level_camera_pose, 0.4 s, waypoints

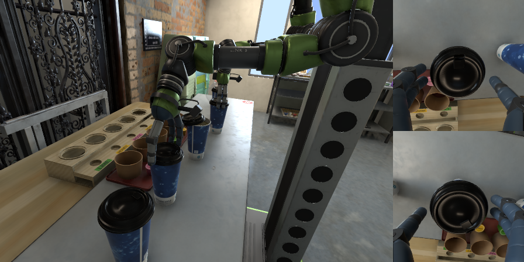R 130 278 918, -1 100 0, -2 0 -100, 106, tips 0 -62 145, 12 60 146, -12 61 146. L -62 271 446, -3 100 -8, -35 -8 -93, 104, tips 0 61 145, 12 -61 147, -12 -59 147. Base. Camera 438, 3 43 90, 100 -7 0
R532570479499600500498500400106t500500500i500500500m500500500 L484568361497600492465492407104t500500500i500500500m500500500 B500500500

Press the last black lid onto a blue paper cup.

R532568479499600500498500400105t500500501i500501500 L485566361497600492465492407104m500499500
